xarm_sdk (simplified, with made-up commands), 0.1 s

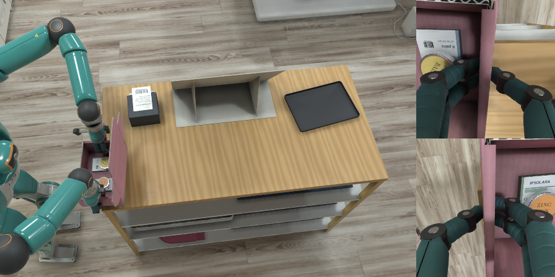R 441 -118 888, 0 4 -100, -2 100 4, 4, tips 0 -9 144, 12 12 146, -12 12 146. L 440 105 886, 0 -4 -100, 0 100 -4, 4, tips 0 11 145, 12 -10 146, -12 -10 146. Base. Camera 789 -582 2203, 3 47 -88, 100 -5 1
right.set_servo_cartesian([441.0, -118.2, 887.7, 177.4, 0.2, -179.0])
right.set_gripper_position(24)
right.move_thumb(0.0, -8.9, 144.5)
right.move_index(11.5, 12.0, 146.4)
right.move_middle(-11.5, 11.5, 146.2)
left.set_servo_cartesian([440.4, 104.5, 885.8, -177.5, -0.3, -179.8])
left.set_gripper_position(24)
left.move_thumb(0.0, 10.7, 144.8)
left.move_index(11.5, -9.8, 146.2)
left.move_middle(-11.5, -9.9, 146.2)
base.move(0.0, 0.0, 0.0)

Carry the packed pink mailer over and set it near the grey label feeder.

right.set_servo_cartesian([446.4, -118.2, 887.7, 177.5, 0.2, -178.9])
right.set_gripper_position(0)
right.move_thumb(0.0, 10.2, 134.4)
right.move_index(11.5, -6.0, 137.7)
right.move_middle(-11.5, -5.9, 138.1)
left.set_servo_cartesian([445.4, 105.5, 885.8, -177.5, -0.2, -179.8])
left.set_gripper_position(0)
left.move_thumb(0.0, -9.4, 134.8)
left.move_index(11.5, 8.3, 137.7)
left.move_middle(-11.5, 8.9, 136.4)
base.move(0.0, 0.1, 0.0)
